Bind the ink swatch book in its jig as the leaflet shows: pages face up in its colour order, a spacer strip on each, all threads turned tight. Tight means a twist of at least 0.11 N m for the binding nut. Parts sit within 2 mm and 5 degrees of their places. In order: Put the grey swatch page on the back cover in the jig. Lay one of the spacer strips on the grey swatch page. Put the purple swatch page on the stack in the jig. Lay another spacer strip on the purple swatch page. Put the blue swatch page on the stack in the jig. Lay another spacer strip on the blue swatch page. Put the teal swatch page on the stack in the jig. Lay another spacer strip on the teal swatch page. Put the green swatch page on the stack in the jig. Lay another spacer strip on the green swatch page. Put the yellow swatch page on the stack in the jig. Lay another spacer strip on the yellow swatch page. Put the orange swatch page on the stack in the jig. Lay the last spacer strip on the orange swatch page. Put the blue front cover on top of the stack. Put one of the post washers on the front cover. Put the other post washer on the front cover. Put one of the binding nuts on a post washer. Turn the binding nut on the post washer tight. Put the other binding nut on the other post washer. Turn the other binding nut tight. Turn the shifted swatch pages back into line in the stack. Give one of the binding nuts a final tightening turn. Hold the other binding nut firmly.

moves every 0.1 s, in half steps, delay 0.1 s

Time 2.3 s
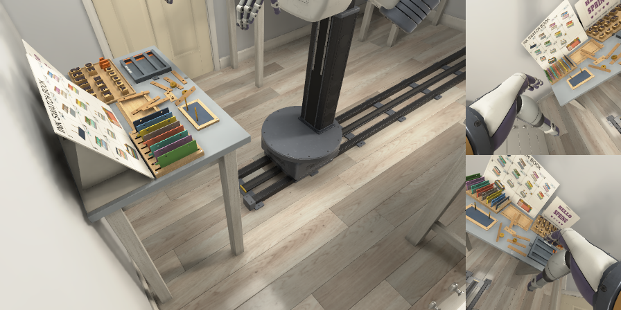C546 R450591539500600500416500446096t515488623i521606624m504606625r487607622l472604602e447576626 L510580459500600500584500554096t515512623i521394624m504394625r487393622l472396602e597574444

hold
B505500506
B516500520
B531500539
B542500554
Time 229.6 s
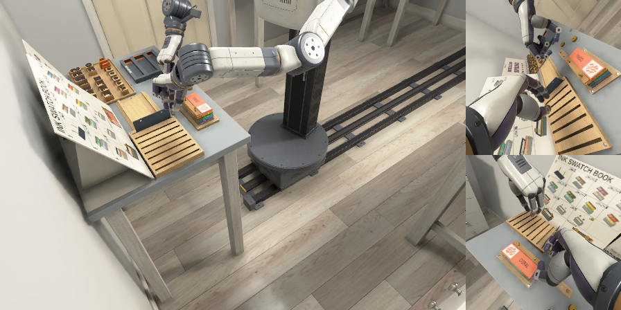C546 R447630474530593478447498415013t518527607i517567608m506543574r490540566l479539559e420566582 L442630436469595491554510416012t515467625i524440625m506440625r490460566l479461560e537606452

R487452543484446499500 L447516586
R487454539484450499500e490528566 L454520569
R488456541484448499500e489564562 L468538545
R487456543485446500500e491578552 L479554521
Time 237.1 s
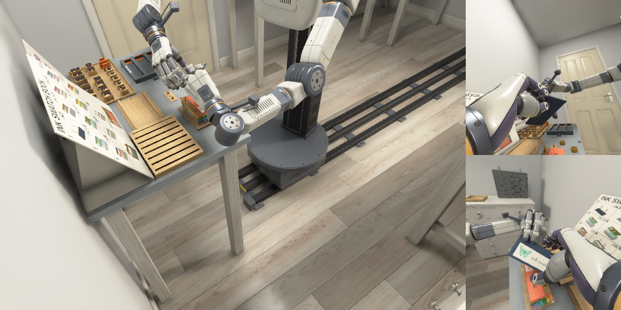C546 R453625463557579477494476403074t515502625i521591626m504591625r488592622l472594608e419590579 L465618456470521593542591493000t515459624i523446625m505447625r490457556l478458551e545633462

R499502503499500498500 L498500501
hold
R500500500
hold
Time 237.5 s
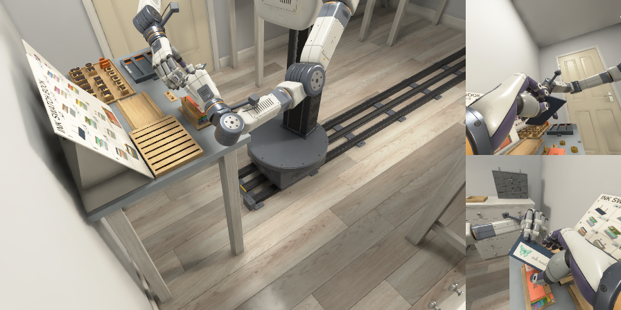C546 R453625463557579477494476403074t515502625i521591626m504591625r488592622l472594608e419591579 L464618457470521593542591493000t515459624i523446625m505447625r490457556l478458551e545633462

hold
Rt500511500i500489500m500488500r500488500l500491502
hold
Rt500510500i500489500m500489500r500488500l500492501
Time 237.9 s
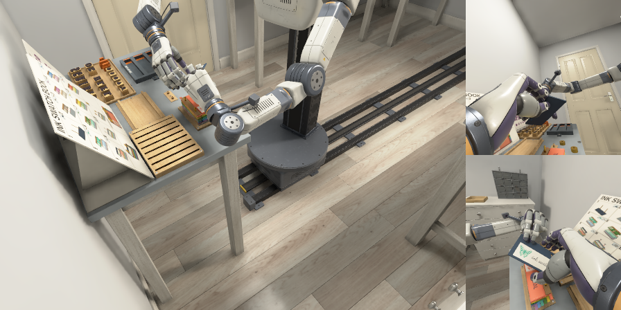C546 R453625463557579477494476403057t515510625i521583626m504582626r488583622l472586609e419591579 L464618457470521593542591493000t515459624i523446625m505447625r490457556l478458551e545633462

Rt500498500m500498500r500495500l500495500
Rt500501500i501500500r500496500l500493500
Rt500506499i500499499r500500499l500495500
Rm500499499
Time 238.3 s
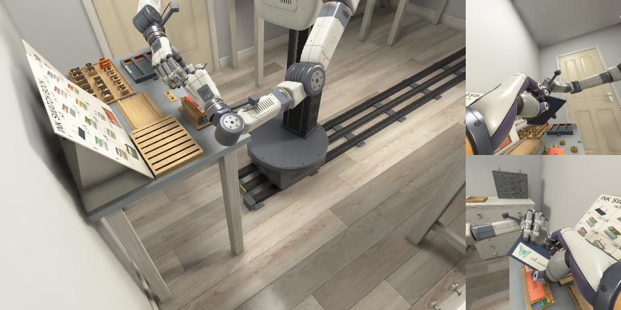C546 R453625463557579477494476403056t516510625i521580625m504580626r488579622l472578609e419591579 L464618457470521593542591493000t515459624i523446625m505447625r490457556l478458551e545633462

Rt499507500i500497500m500498500l500498500
Rm500497499
Rt500506500r500500501
hold
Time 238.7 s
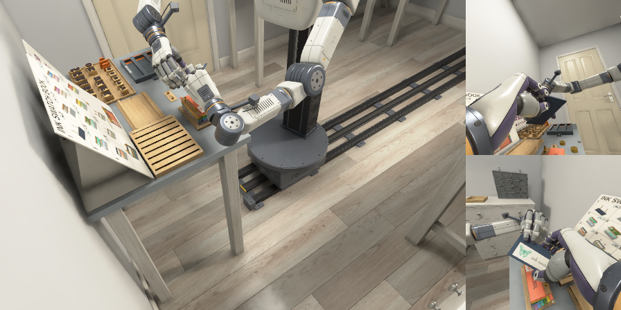C546 R453625463557579477494476403055t515511625i521580626m504580625r488580622l472577609e419591579 L464618457470521593542591493000t515459624i523446625m505447625r490457556l478458551e545633462

Rm500497500 Lt500492497i499504498m500504498
Lt500501500i500501500m500501500
Lt500502500i500498500m500498500
Lt500503500i500496500m500495500
Lt500506500i500492500m500493500r500501502l500501501
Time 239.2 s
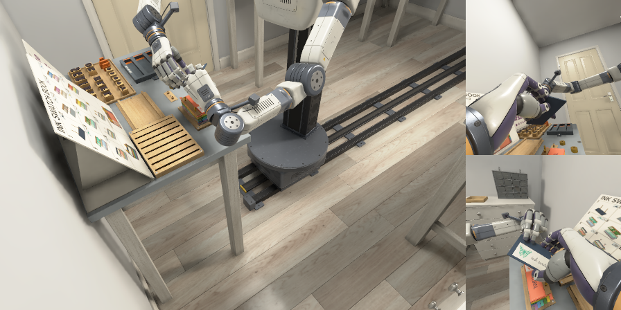C546 R453625463557579477494476403055t515511625i521580626m504580626r488580622l472577609e419591579 L464618457470521593542591493003t515462625i523444625m506445625r490457556l478458551e545633462

Lm500494500r500500504l501502505
Li500497500r500501504l500501504
Lm501499500r500503504l501502504
Lr500502504l500501504
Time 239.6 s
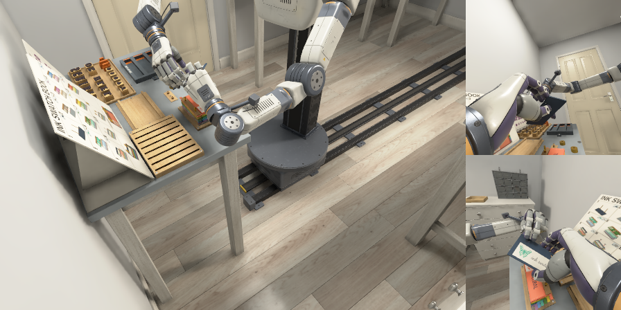C546 R453625463557579477494476403055t515511625i521580626m504580626r488580622l472577609e419591579 L464618457470521593542591493014t515467625i523439625m506439626r490459561l478460555e545633462

Li501501500r500502503l501501504
L504496489r500500502
L514492467497500499500r500500502
L530486451485498500500
